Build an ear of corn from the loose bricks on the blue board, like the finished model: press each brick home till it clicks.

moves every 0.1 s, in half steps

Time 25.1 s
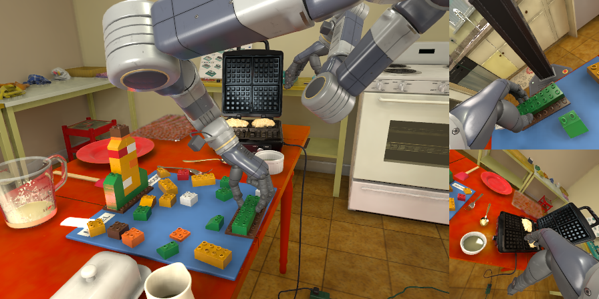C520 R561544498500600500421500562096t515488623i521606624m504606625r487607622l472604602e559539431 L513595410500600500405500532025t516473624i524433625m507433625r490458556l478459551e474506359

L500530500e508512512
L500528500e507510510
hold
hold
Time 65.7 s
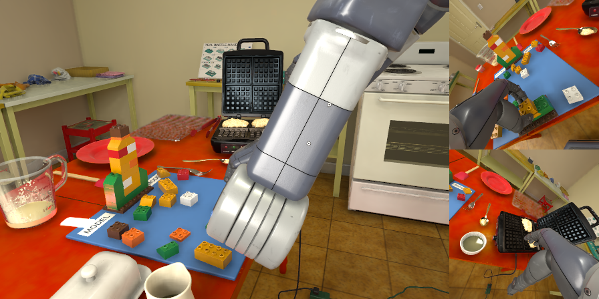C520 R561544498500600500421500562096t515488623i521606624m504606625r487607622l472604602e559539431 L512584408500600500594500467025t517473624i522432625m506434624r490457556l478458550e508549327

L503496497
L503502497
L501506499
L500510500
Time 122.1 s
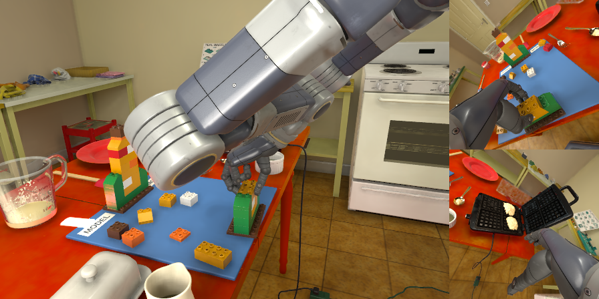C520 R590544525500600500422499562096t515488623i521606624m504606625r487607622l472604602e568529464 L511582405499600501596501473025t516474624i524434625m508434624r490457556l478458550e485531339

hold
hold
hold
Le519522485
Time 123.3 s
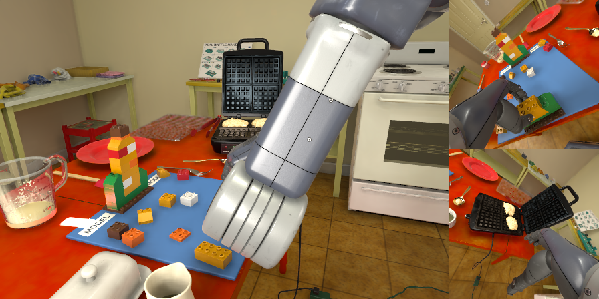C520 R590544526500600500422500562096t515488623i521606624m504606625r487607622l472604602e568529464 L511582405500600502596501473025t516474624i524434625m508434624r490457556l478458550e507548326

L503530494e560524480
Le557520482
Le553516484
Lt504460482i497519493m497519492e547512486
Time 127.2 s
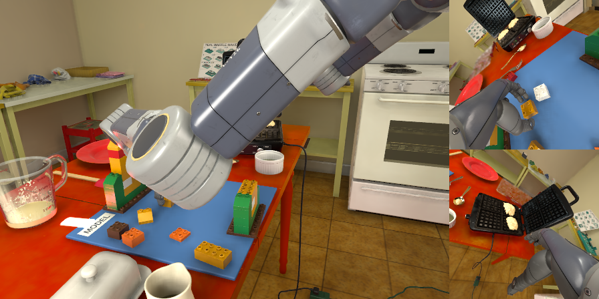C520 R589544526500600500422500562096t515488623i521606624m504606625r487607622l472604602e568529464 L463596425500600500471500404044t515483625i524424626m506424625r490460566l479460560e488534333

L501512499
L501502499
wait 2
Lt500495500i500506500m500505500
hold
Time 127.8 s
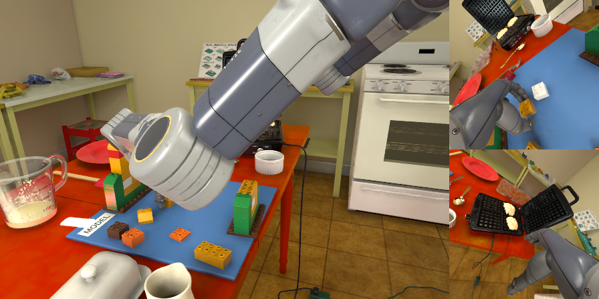C520 R589544526500600500422500562096t515488623i521606624m504606625r487607622l472604602e568529464 L463597425500600500471500404042t515482625i524425626m506425625r490460566l479460560e488535334

Lt500495500i500507500m500505500
Lt500495500i500507500m500505500
Lt500496500i500507500m500505500
Lt500499500m500505500
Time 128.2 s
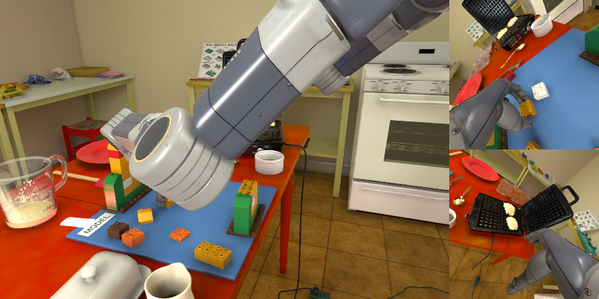C520 R589544526500600500422500562096t515488623i521606624m504606625r487607622l472604602e568529464 L463597425500600500471500404030t515477625i524433626m506432626r490460566l479460560e488535334

Lt501492498i499506498m500503498
Lt502474492i498513495m499510495r500500497l500500498
Lt505459483i497520492m499517492
Lt506456480i496523491m499519492r500500497l501500497
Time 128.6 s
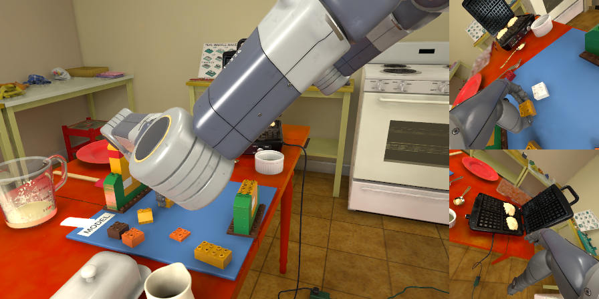C520 R589544526500600500422500562096t515488623i521606624m504606625r487607622l472604602e568529464 L463597425500600500471500404026t515476624i524435625m506434624r490460565l479460558e488535334

L501492499r500500497
L501480499r500500497l501500498
L506460495501504501500m499520491r500500497l500500498e488486490
L517440489500510500500t505458480i497524490r500500497l500500498
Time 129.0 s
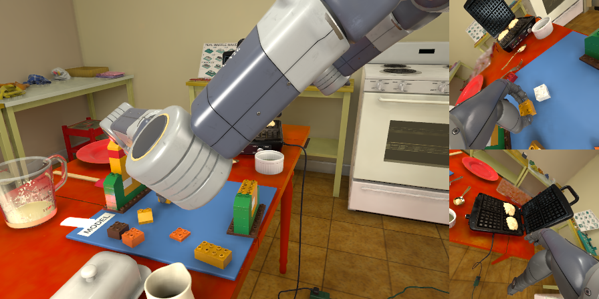C520 R589544526500600500422500562096t515488623i521606624m504606625r487607622l472604602e568529464 L463593425500600500470500405025t515474624i523435626m505434625r490460561l479460555e487533332

L533438480500524500500
L555450471500542500500r500499497l500499498
L569462463500558500500
L575468460499566499500e486484497
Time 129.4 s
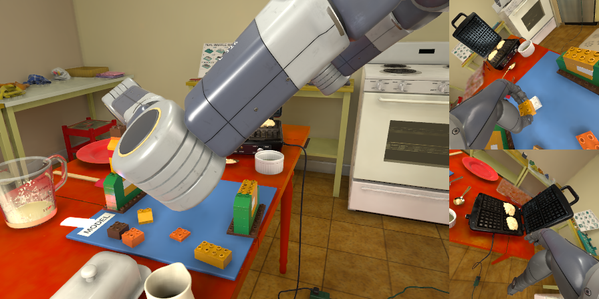C520 R590544526500600500422500562096t515488623i521606624m504606625r487607622l472604602e568529464 L474582419499600500444500417025t515474624i522434626m504434625r490459558l479459553e485531328

L575472460499570499500r499499499l500499498e483480502
L575472460499572499500e484482509
L575472460499572499500e487484515
L576472462499572499500t504458480r500499499e487484518
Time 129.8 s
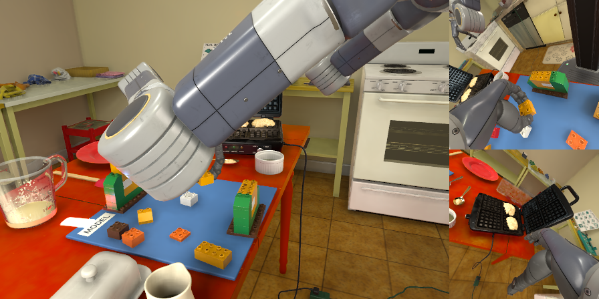C520 R589544526500600500422500562096t515488623i521606624m504606625r487607622l472604602e568529464 L488577412499600500413500451025t515474624i522434626m504434625r490458557l478458551e482528329

L574474462500570500500e486484521
L569476463500566500500e486486524
L562482467499558499500e489488524
L552492474499548499500
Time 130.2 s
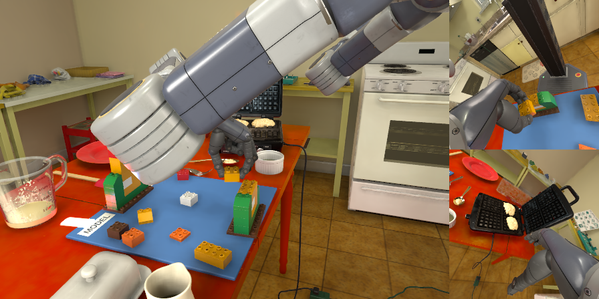C520 R590544526500600500422500562096t515488623i521606624m504606625r487607622l472604602e568529464 L504571403499600500400499504025t515474624i522434626m504434625r490458556l478458551e480525333

L538504482499538499500
L522514488499526499500
L509514495499516499500
L503510497500508500500
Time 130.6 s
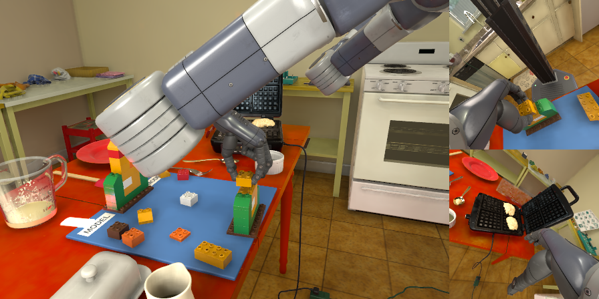C520 R590544526500600500422500562096t515488623i521606624m504606625r487607622l472604602e568529464 L510573401500600500403500526025t515474624i522434626m504434625r490458556l478458551e480525337

Lt503458481m501519492r500499500
hold
hold
hold
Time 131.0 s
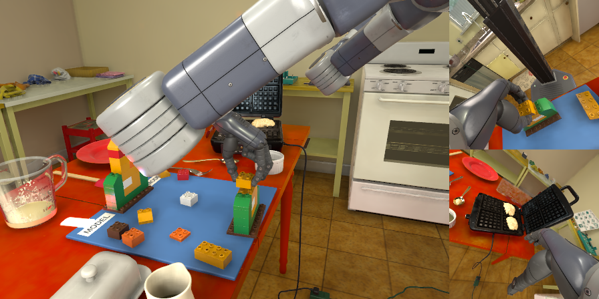C520 R590544526500600500422500562096t515488623i521606624m504606625r487607622l472604602e568529464 L510573401500600500404500527025t512474624i522435625m505433625r490457556l478458551e480525337

hold
hold
L503504497500496500500
L504510496500492500500
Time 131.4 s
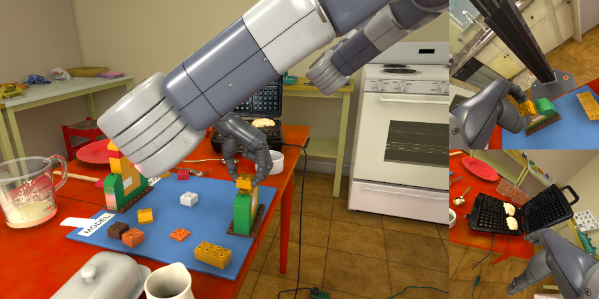C520 R589544526500600500422500562096t515488623i521606624m504606625r487607622l472604602e568529464 L510574401500600500403500525025t512474624i522435625m505433625r490457556l478458551e480525336

L502512496
L500512497
L501514499
L501516499
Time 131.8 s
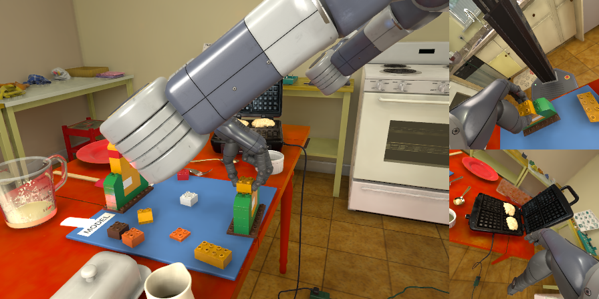C520 R590544526500600500422500562096t515488623i521606624m504606625r487607622l472604602e568529464 L510576400500600500403500523025t512474624i522435625m505434625r490457556l478458551e481526335

L500522500
L500528500t508457480i499523491m500520491
hold
hold
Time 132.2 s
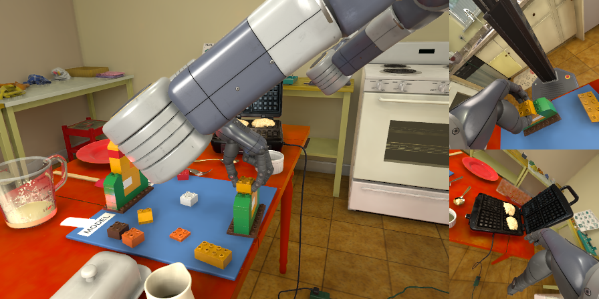C520 R590544525500600500422499562096t515488623i521606624m504606625r487607622l472604602e568529464 L510576401500600500403500523025t513475624i525437625m507434624r490457556l478458551e481527335

L497526497
L497526497500500500500
hold
hold
hold
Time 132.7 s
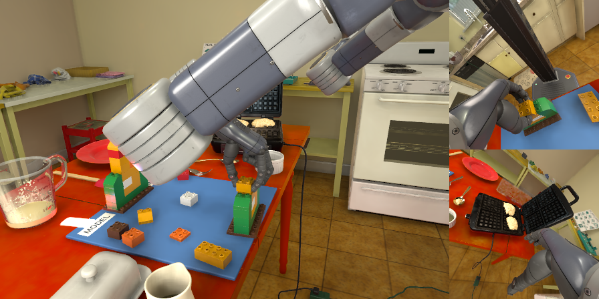C520 R590544526500600500422500562096t515488623i521606624m504606625r487607622l472604602e568529464 L510576401500600501403500523025t513475624i526437625m508434624r490457556l478458551e481527335

L497508497
L499490496e493492501
L500488497499496499500
L503490497500492500500
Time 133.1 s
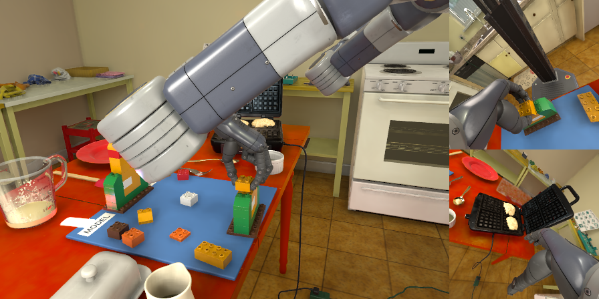C520 R589544526500600500422500562096t515488623i521606624m504606625r487607622l472604602e568529464 L510575401500600500403500523025t513475624i526437625m508434625r490457556l478458551e480526335

L504496496500494500500
L503502497
L501508499
L500510500
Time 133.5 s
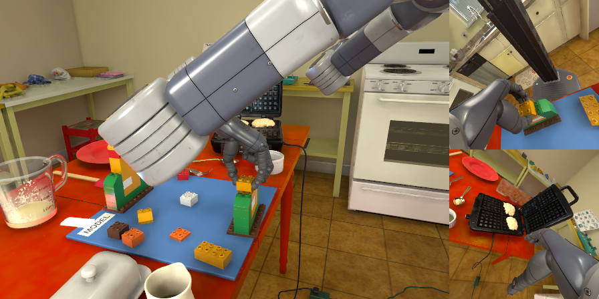C520 R590544526500600500422500562096t515488623i521606624m504606625r487607622l472604602e568529464 L510575401500600500402500519025t513475624i526437625m508434625r490457556l478458551e481526334

L500512500
L500514497
L500522497
L499528499
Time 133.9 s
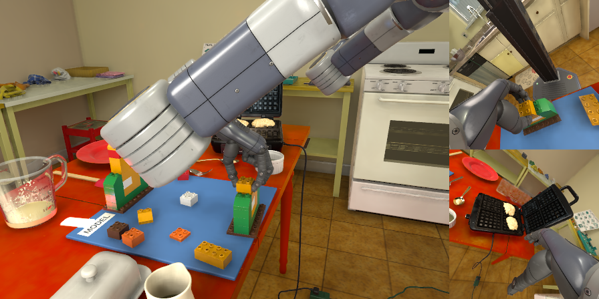C520 R590544526500600500422500562096t515488623i521606624m504606625r487607622l472604602e568529464 L510576401500600500402500519025t513475624i526437625m508434624r490457556l478458551e481527334

hold
hold
hold
L499508499
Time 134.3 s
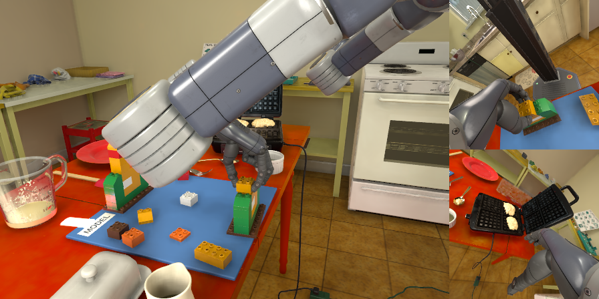C520 R590544526500600500422500562096t515488623i521606624m504606625r487607622l472604602e568529464 L510576401500600500402500519025t513475624i526437625m508434624r490457556l478458551e481527334

L500490497
L501488499500496500500
L503490500500492500500
L504496499
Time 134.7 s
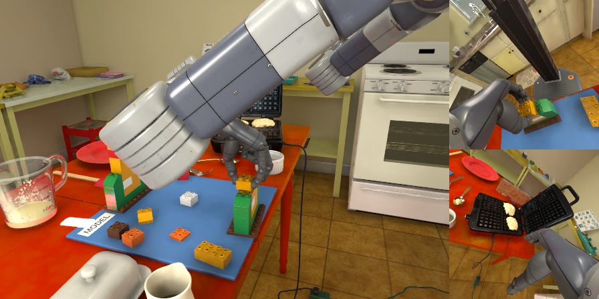C520 R589544526500600500422500562096t515488623i521606624m504606625r487607622l472604602e568529464 L510575401500600500401500516025t512475624i526437625m508434625r490457556l478458551e481527334

L503502497
L501508499
L500510500
L499512499
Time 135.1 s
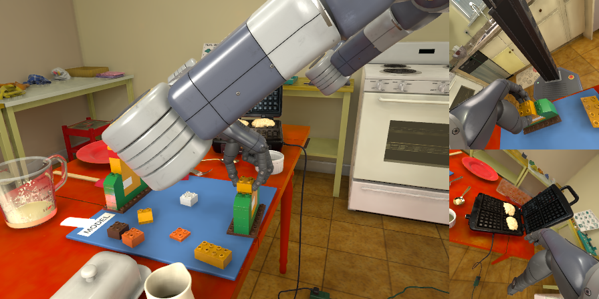C520 R589544526500600500422500562096t515488623i521606624m504606625r487607622l472604602e568529464 L510576401500600500401500516025t513475624i526437625m508434625r490457556l478458551e482528334

L500514497
L500520497e501500501
L499526499e501500501
L499524499
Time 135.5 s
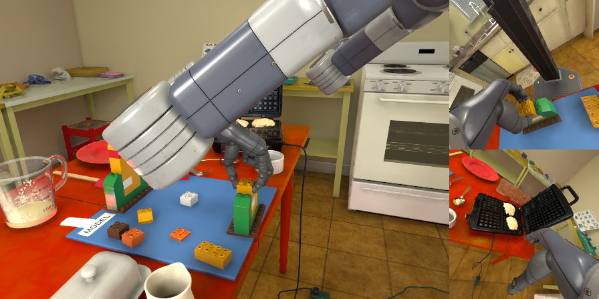C520 R590544526500600500422500562096t515488623i521606624m504606625r487607622l472604602e568529464 L511577401500600500401500515025t513475624i526437625m508434624r490457556l478458551e482527334

hold
hold
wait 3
Le483478502
Le464448506
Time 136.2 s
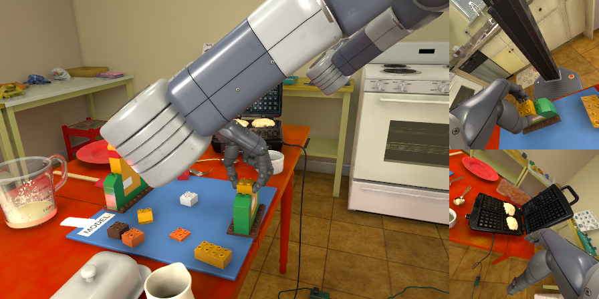C520 R590544526500600500422500562096t515488623i521606624m504606625r487607622l472604602e568529464 L511577401500600500401500515025t513475624i526437625m508434624r490457556l478458551e480525334

Le459434511
Le463430516
Le468430521
Le473430527
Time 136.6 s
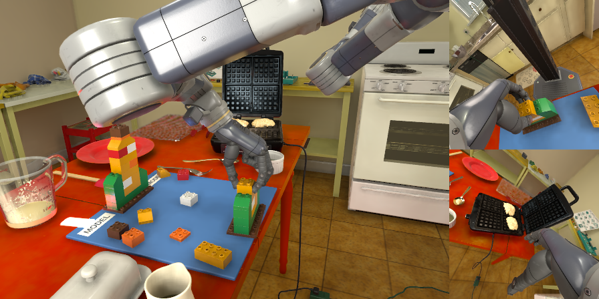C520 R590544526500600500422500562096t515488623i521606624m504606625r487607622l472604602e568529464 L511577401500600500401500516025t513475624i526437625m508434624r490457556l478458551e471509337

Le479432530
L499518499e485432533
Le490436536
hold
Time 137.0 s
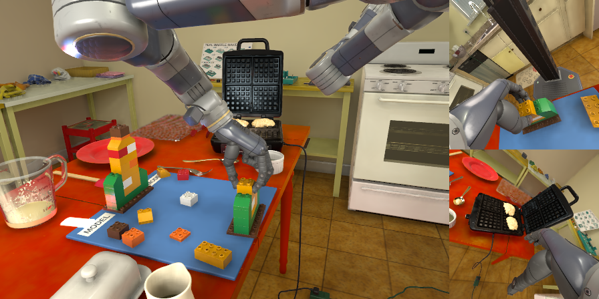C520 R590544526500600500422500562096t515488623i521606624m504606625r487607622l472604602e568529464 L511577401500600500401500515025t513475624i526437625m508434624r490457556l478458551e468493343

Le501494516
hold
hold
L499518499500502500500t507458481i495520492m498519492
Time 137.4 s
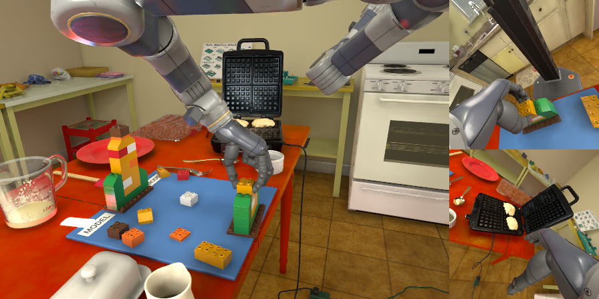C520 R590544526500600500422500562096t515488623i521606624m504606625r487607622l472604602e568529464 L511577401500600500401500515025t513475624i526437625m508434624r490457556l478458551e467490345

L499508499500508500500t503479494i497510497m499509497
L500500497500514500500t500501500i500500501m500501500
L500498497500512500500t499502500i500499500m500499500
L500498497t499502500i501498500m500497500
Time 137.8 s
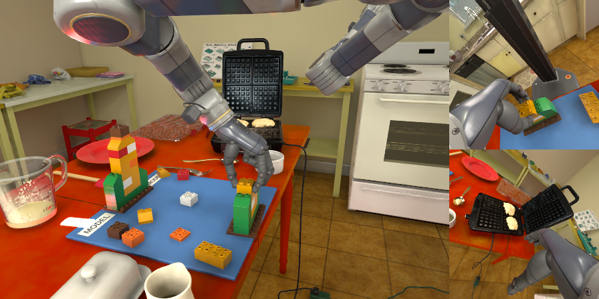C520 R589544526500600500422500562096t515488623i521606624m504606625r487607622l472604602e568529464 L511577401500600500402500522028t514477624i526435626m508433625r490457556l478458551e468490346

L500494497t499502499i500497499m500496499
L503490497t500507499i500491499m500491500r500501502l500501502
L503478497t501506500i498490500m499493501r500503504l500501503
L494468497500498500500t501503501r500503505l501502506
